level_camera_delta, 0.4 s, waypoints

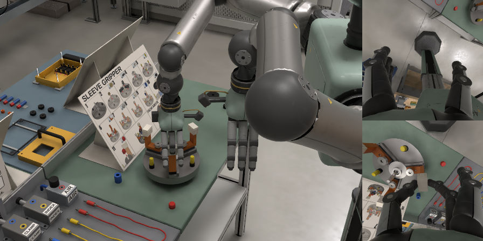R -35 947 1170, 1 100 -2, 5 -2 -100, 16, tips 0 -17 144, 23 78 145, 0 16 146, -23 89 140. L 129 679 854, 0 100 0, 6 0 100, 126, tips 0 76 145, 23 -74 147, 0 -74 147, -23 -74 147. Base. Camera 1119, 0 59 81, 100 1 0

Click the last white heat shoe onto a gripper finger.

R500505500500500500485t500512495i500500500m500481492r500500500 L500500500 B500500500
